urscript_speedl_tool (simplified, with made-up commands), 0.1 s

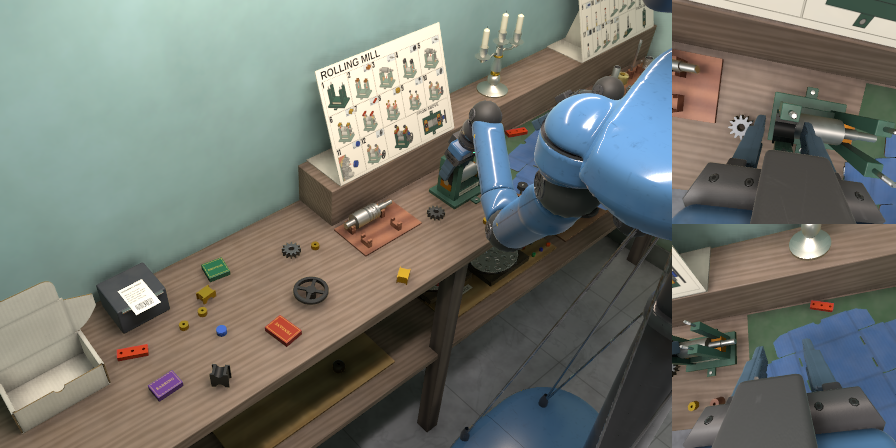R 585 1048 1603, -43 73 53, 77 0 64, 50. L 323 1125 1475, -22 94 26, 77 0 64, 50. Base. Camera 1224, 1 67 74, 100 -1 0

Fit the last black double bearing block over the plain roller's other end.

right: speedl(in_tool([0.000, 0.000, 0.000, 0.00, 0.00, 0.00]), a=5)
right: rq_move(118)
left: speedl(in_tool([0.003, -0.001, -0.007, 0.00, 0.00, 0.00]), a=5)
left: rq_move(120)
set_base([0.000, 0.000, 0.00])
